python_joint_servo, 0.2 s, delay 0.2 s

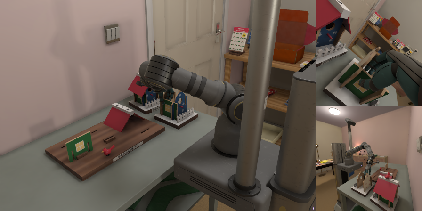R joints -51 61 -69 107 13 35 84, 491 -154 102, 11 -17 -98, 0 -98 17, 22, tips 13 22 104, 18 57 105, 3 57 105. Torso joints 574. Base. Camera -310 777 688, 60 -66 -45, -75 -66 -3
arm.servo_j([-0.883, 1.064, -1.200, 1.863, 0.228, 0.614, 1.459])
arm.gripper.move(0.022)
arm.move_thumb(0.013, 0.022, 0.104)
arm.move_index(0.018, 0.057, 0.105)
arm.move_middle(0.003, 0.057, 0.105)
torso.move(0.574)
base.move(0.000, 0.000, 0.000)

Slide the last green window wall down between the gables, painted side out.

arm.servo_j([-1.044, 0.937, -1.306, 1.935, 0.156, 0.646, 1.382])
arm.gripper.move(0.024)
arm.move_thumb(0.013, 0.021, 0.104)
arm.move_middle(0.003, 0.058, 0.105)
